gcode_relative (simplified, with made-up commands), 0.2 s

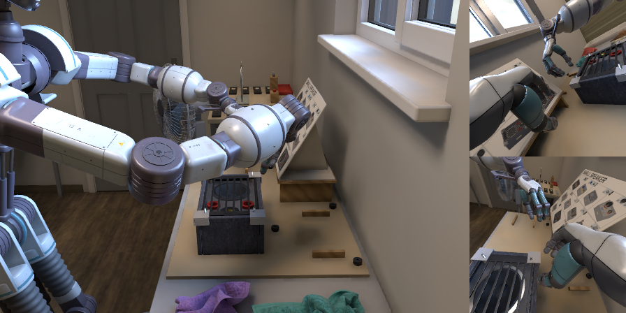R 730 139 1039, -33 8 -94, 29 96 -3, 53, tips 21 21 153, 34 94 155, 9 94 154. L 681 357 1033, 32 -35 -88, -58 67 -47, 58, tips 22 -18 153, 34 -97 155, 9 -97 155. Base. Camera 657 -1186 1588, -2 93 -37, 100 1 -3

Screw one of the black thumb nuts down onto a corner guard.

T1 G91 G1 X6.9 Y-45.9 Z-11.9 A-0.6 B-6.1 C5.4 S45.6
T1 M100 (index) 0.0 -2.9 0.0
T1 M100 (middle) 0.0 -3.0 0.0
T2 G91 G1 X0.0 Y0.0 Z0.0 A0.0 B0.0 C0.0 S58.3
